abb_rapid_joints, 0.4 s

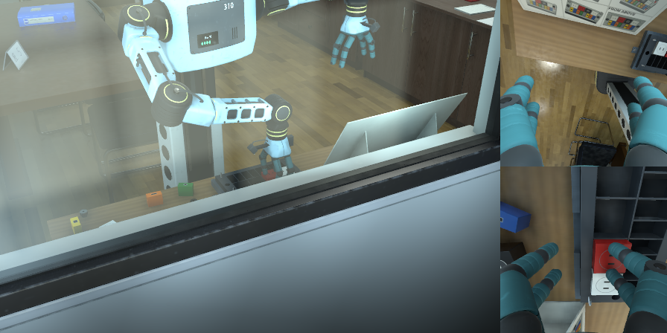R joints 59 13 -95 90 -119 79 90, 370 17 62, -2 0 -100, -99 16 2, 57, tips 19 -37 131, 19 36 130, -19 37 131, -19 -37 131. L joints 117 98 -103 133 -83 103 -54, 320 360 338, 0 0 -100, 0 -100 0, 112, tips 19 66 131, 19 -66 131, -19 -66 131, -19 66 131. Torso joints 788. Base. Camera 1538 -896 966, -71 49 -51, 59 81 -3
T_ROB_R: MoveAbsJ [59.1,13.4,-94.8,89.8,-119.3,79.1,89.8], vmax, fine, tool0;
T_ROB_R: g_MoveTo 57.0;
T_ROB_R: Set_thumb [18.8,-36.7,131.1];
T_ROB_R: Set_index [18.6,36.4,130.4];
T_ROB_R: Set_middle [-18.6,36.7,130.5];
T_ROB_R: Set_ring [-18.6,-36.5,130.8];
T_ROB_L: MoveAbsJ [117.4,97.6,-102.9,132.5,-82.8,102.8,-53.9], vmax, fine, tool0;
T_ROB_L: g_MoveTo 111.7;
T_ROB_L: Set_thumb [18.6,66.1,131.0];
T_ROB_L: Set_index [18.6,-66.1,131.1];
T_ROB_L: Set_middle [-18.6,-66.1,131.0];
T_ROB_L: Set_ring [-18.6,66.1,131.0];
Set_torso [788.5];
Set_base [0.0,0.0,0.0];

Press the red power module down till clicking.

T_ROB_R: MoveAbsJ [58.2,12.7,-95.9,88.4,-121.3,77.6,90.3], vmax, fine, tool0;
T_ROB_R: g_MoveTo 57.1;
T_ROB_R: Set_thumb [18.7,-36.9,131.2];
T_ROB_R: Set_index [18.6,36.2,132.1];
T_ROB_R: Set_middle [-18.6,37.0,131.3];
T_ROB_R: Set_ring [-18.6,-36.7,130.8];
T_ROB_L: MoveAbsJ [117.5,97.3,-102.9,132.1,-82.7,102.9,-54.1], vmax, fine, tool0;
Set_torso [787.2];
Set_base [0.1,0.1,0.0];
